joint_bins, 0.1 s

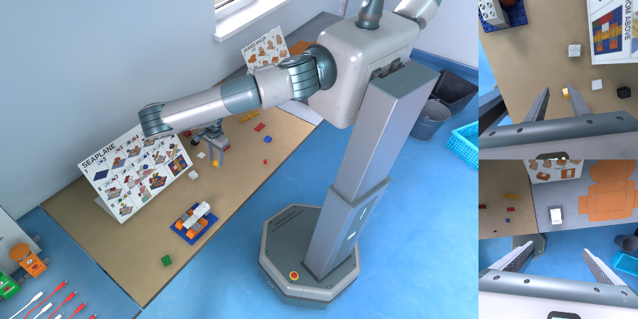R joints -4 124 8 123 121 -75 33, 414 -438 550, 0 0 -100, 0 -100 0, 128. L joints 63 61 -112 119 -128 60 -7, 387 345 77, 0 0 -100, 98 21 0, 47. Torso joints 887. Base. Camera -468 846 1168, 54 -40 -74, -59 -80 0

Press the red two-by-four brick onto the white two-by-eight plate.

128 128 128 128 128 128 128 255 129 115 131 118 133 130 128 94 128 128 128 128
